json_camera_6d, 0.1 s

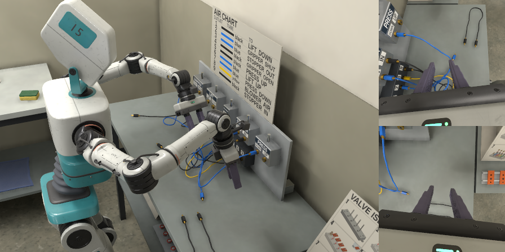R 157 186 1479, 26 78 56, 26 51 -82, 45. L 52 53 1724, 33 94 3, -81 30 -50, 40. Base. Camera 2010, 1 -85 -52
{"right": {"position": [0.157, 0.186, 1.479], "rotation": [0.931, -0.359, 0.069, 0.257, 0.508, -0.822], "gripper": 0.045}, "left": {"position": [0.052, 0.053, 1.724], "rotation": [0.483, -0.143, -0.864, -0.811, 0.299, -0.503], "gripper": 0.040}, "base": [0.000, 0.000, 0.000]}

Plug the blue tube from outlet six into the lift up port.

{"right": {"position": [0.156, 0.186, 1.478], "rotation": [0.931, -0.359, 0.069, 0.257, 0.509, -0.822], "gripper": 0.045}, "left": {"position": [0.049, 0.093, 1.690], "rotation": [0.343, -0.113, -0.932, -0.908, 0.214, -0.360], "gripper": 0.045}, "base": [0.000, 0.000, 0.000]}
